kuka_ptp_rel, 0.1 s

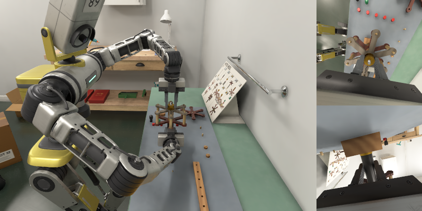R joints 59 24 -98 82 1 27 -124, 411 116 844, 0 99 -14, -100 0 0, 29. L joints 111 35 -106 107 105 -81 -21, 411 117 979, 0 0 -100, 100 1 0, 29. Torso joints 386. Base. Camera 383 -717 1386, -3 90 -44, 100 3 0

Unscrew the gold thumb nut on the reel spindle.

R: PTP_REL {A1 0.05, A2 0.01, A3 -0.01, A4 0.04, A5 0.01, A6 -0.02, A7 0.04}
R: GRIP(0.1)
L: PTP_REL {A1 1.42, A2 -0.39, A3 -1.69, A4 -0.04, A5 1.00, A6 1.16, A7 11.42}
L: GRIP(0.1)
